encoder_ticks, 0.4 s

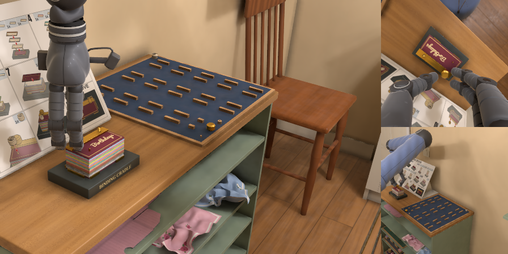R joints 112 3 -110 94 -70 21 67, 716 179 891, 0 1 -100, -40 91 1, 27, tips 0 -26 177, 15 24 178, -15 24 178. Torso joints 562. Camera 264 880 1346, 27 -84 -46, -94 -34 7
3324,2077,802,3113,1254,2283,2812,27,0,-26,177,15,24,178,-15,24,178,562

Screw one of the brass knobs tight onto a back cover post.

3361,2059,754,3122,1310,2312,2433,27,0,-26,177,15,24,178,-15,23,178,562
